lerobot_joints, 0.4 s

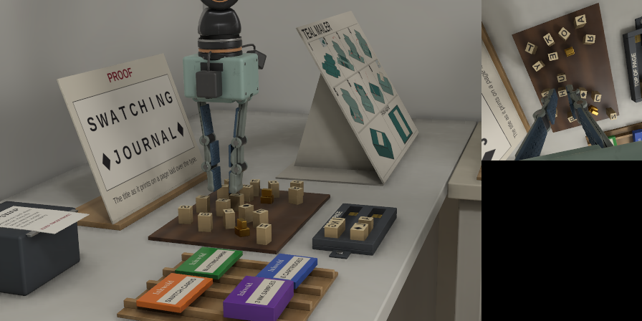R joints 5 45 32 88 -28 54 -60, 562 155 64, 0 -1 -100, -100 -10 0, 22. Torso joints 317. Camera -37 1144 377, 49 -84 -24, -87 -49 -3
{"j1.pos": 4.8, "j2.pos": 45.4, "j3.pos": 31.7, "j4.pos": 88.3, "j5.pos": -27.9, "j6.pos": 54.4, "j7.pos": -59.9, "grip.pos": 16, "t1.pos": 317.0}

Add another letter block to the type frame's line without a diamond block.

{"j1.pos": 4.4, "j2.pos": 46.5, "j3.pos": 31.0, "j4.pos": 88.8, "j5.pos": -28.6, "j6.pos": 52.6, "j7.pos": -59.4, "grip.pos": 16, "t1.pos": 317.0}
